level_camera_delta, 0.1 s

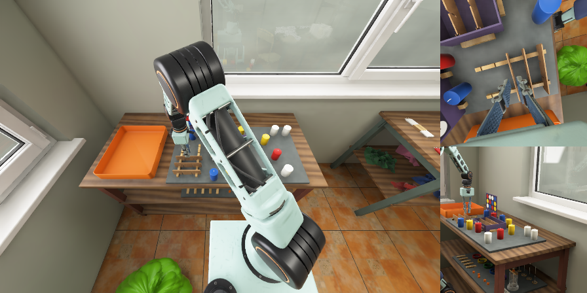R -176 641 469, 1 100 0, 0 0 -100, 18. Base. Head 0 52. Camera 736, 0 78 62, 100 0 0

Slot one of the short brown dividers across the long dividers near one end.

R500503501500500501500 B500500500
